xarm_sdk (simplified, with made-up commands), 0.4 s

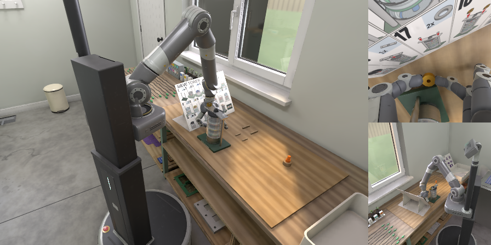R 491 -116 33, -4 -5 -100, 76 -65 0, 22, tips 0 -26 157, 30 109 170, 0 20 160, -30 104 172. Base. Camera -479 -742 780, 64 55 -53, 65 -76 0
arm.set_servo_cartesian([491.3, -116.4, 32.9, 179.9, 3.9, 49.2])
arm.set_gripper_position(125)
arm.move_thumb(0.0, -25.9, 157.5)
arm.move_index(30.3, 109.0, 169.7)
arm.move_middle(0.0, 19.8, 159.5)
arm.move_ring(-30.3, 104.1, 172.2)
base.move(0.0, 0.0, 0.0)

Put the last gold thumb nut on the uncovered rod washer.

arm.set_servo_cartesian([490.9, -118.1, 139.3, 180.2, 3.9, 49.2])
arm.set_gripper_position(43)
arm.move_thumb(0.0, -21.4, 155.5)
arm.move_index(30.3, 108.5, 170.0)
arm.move_middle(0.0, 12.4, 156.1)
arm.move_ring(-30.3, 99.1, 174.8)
